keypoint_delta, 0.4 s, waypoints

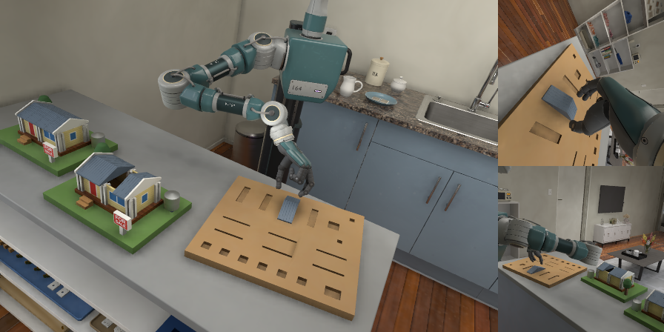R 213 585 848, -13 92 -36, 94 0 -34, 53, tips 15 13 125, 24 80 125, 7 81 125, -10 40 66, -21 39 59. Base. Camera 1538, 8 53 85, 99 -15 0

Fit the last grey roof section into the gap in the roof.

R515513501494500500503500498t500500500i500500500m500500500r500500500l500500500 B500500500
